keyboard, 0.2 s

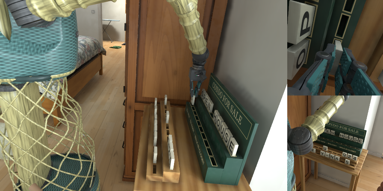R 316 426 1052, 3 100 8, -100 3 7, 12. Base. Camera 581, 2 40 92, 100 -6 0

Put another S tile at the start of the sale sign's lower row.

> f4 w2 x4
